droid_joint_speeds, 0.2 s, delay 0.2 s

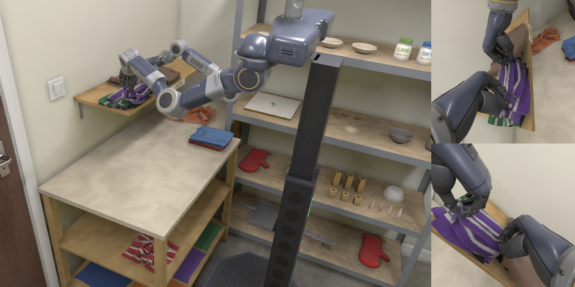R joints -15 45 13 71 -5 -64 -8, 695 -118 1204, 25 1 -97, 96 15 25, 0, tips 15 42 122, 21 56 125, 4 55 124, -13 53 122, -27 54 109. L joints 5 63 -39 48 57 -61 -43, 690 6 1201, 21 -5 -98, -49 86 -15, 3, tips 17 -40 123, 21 -57 125, 4 -57 125, -13 -51 122, -28 -53 109. Torso joints 843. Base. Camera -222 1259 1837, 31 -80 -50, -91 -40 7

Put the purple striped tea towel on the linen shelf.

[0.00, -0.02, 0.00, -0.03, 0.00, 0.01, 0.00, 1.00, 0.000, 0.000, 0.000, 0.000, 0.000, 0.000, 0.000, 0.000, 0.000, 0.000, 0.000, 0.000, 0.000, 0.000, 0.000, -0.01, -0.03, 0.01, -0.04, 0.02, 0.01, -0.03, 1.00, 0.000, 0.000, 0.000, 0.000, 0.000, 0.000, 0.000, 0.000, 0.000, 0.000, 0.000, 0.000, 0.000, 0.000, 0.000, 0.000, 0.000, 0.000, 0.00]
